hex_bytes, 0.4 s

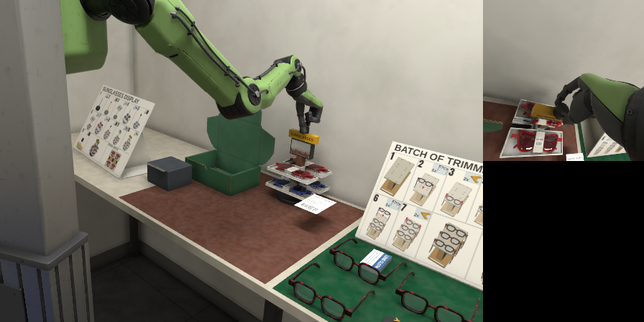R 230 327 1261, 0 100 1, 89 -1 45, 3, tips -1 34 124, 30 59 125, 6 44 70, -10 41 62. Base. Camera 578, 2 34 94, 100 -7 0

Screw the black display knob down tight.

800800800800800800FFF83B80C7D37E08157EE800800800800800800800800800
